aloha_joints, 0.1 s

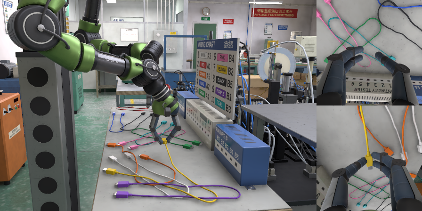R joints -31 -32 107 -26 -43 -136, 279 -136 72, -2 1 -100, -100 -2 2, 9, tips 0 -13 144, 12 13 146, -12 13 146. L joints -36 -24 113 -34 -112 -60, 259 159 133, 0 0 -100, 0 100 0, 27, tips 0 22 146, 12 -21 146, -12 -22 146. Torso joints 816. Base. Camera 147 -1000 383, 12 97 -22, 99 -13 0
[-0.633, -0.420, 1.972, -0.588, -1.950, -1.045, 0.21, 0.000, 0.022, 0.146, 0.012, -0.021, 0.146, -0.012, -0.022, 0.146, -0.541, -0.557, 1.874, -0.452, -0.758, -2.374, 0.08, 0.000, -0.013, 0.144, 0.012, 0.013, 0.146, -0.012, 0.013, 0.146, 0.816, 0.000, 0.000, 0.000]

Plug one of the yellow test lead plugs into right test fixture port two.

[-0.632, -0.420, 1.972, -0.588, -1.950, -1.046, 0.21, 0.000, 0.022, 0.145, 0.012, -0.021, 0.146, -0.012, -0.022, 0.146, -0.428, -0.454, 1.865, -0.540, -1.004, -2.076, 0.00, 0.000, 0.013, 0.130, 0.012, -0.009, 0.135, -0.012, -0.009, 0.136, 0.816, 0.000, 0.000, 0.000]
